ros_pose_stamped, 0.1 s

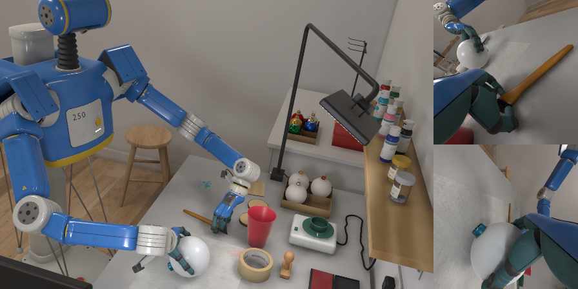R 641 -127 63, 48 45 -76, -64 77 5, 96, tips 15 -17 120, 21 108 123, 3 106 125. L 625 106 -4, 0 0 -100, 3 100 0, 15, tips 17 -26 106, 17 -67 107, 6 -45 63. Base. Camera 1114 -964 923, -40 79 -46, 86 50 11
right_pose: {position: {x: 0.6414, y: -0.1266, z: 0.0628}, orientation: {x: -0.311, y: 0.884, z: 0.139, w: 0.320}}
right_gripper: {position: 0.0960}
right_thumb: {thumb_x: 0.0149, thumb_y: -0.0172, thumb_z: 0.1203}
right_index: {index_x: 0.0212, index_y: 0.1081, index_z: 0.1230}
right_middle: {middle_x: 0.0034, middle_y: 0.1057, middle_z: 0.1253}
left_pose: {position: {x: 0.6251, y: 0.1062, z: -0.0044}, orientation: {x: 0.013, y: 1.000, z: -0.002, w: 0.001}}
left_gripper: {position: 0.0149}
left_thumb: {thumb_x: 0.0171, thumb_y: -0.0260, thumb_z: 0.1060}
left_index: {index_x: 0.0172, index_y: -0.0671, index_z: 0.1073}
left_middle: {middle_x: 0.0062, middle_y: -0.0447, middle_z: 0.0626}
base: {forward: 0.0000, left: 0.0000, turn_left: 0.000}

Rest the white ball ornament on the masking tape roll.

right_pose: {position: {x: 0.6451, y: -0.1255, z: 0.0728}, orientation: {x: -0.291, y: 0.889, z: 0.151, w: 0.319}}
right_gripper: {position: 0.0946}
right_thumb: {thumb_x: 0.0151, thumb_y: 0.0038, thumb_z: 0.1244}
right_index: {index_x: 0.0204, index_y: 0.0883, index_z: 0.1279}
right_middle: {middle_x: 0.0039, middle_y: 0.0946, middle_z: 0.1262}
left_pose: {position: {x: 0.6256, y: 0.1070, z: 0.0041}, orientation: {x: 0.011, y: 1.000, z: -0.001, w: 0.001}}
left_gripper: {position: 0.0002}
left_thumb: {thumb_x: 0.0178, thumb_y: -0.0381, thumb_z: 0.1015}
left_index: {index_x: 0.0194, index_y: -0.0530, index_z: 0.1008}
left_middle: {middle_x: 0.0062, middle_y: -0.0448, middle_z: 0.0624}
base: {forward: -0.0001, left: -0.0002, turn_left: 0.000}
